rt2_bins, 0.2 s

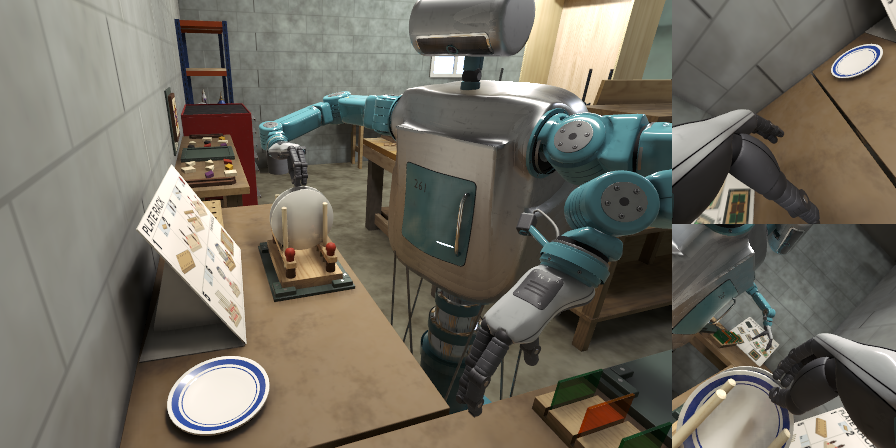R 330 -278 232, 12 63 -77, 12 76 64, 11, tips 16 36 123, 24 63 125, 6 62 125. L 401 369 180, 0 0 -100, -100 0 0, 96, tips 15 12 123, 21 -106 124, 4 -106 125. Base. Camera 752 553 516, -50 -77 -39, -84 54 1

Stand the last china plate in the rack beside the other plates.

0 127 126 139 128 128 128 219 127 126 129 128 128 128 128 128 128 128 128 128 128 128 128 0 128 128 128 128 128 128 128 128 128 128 128 128
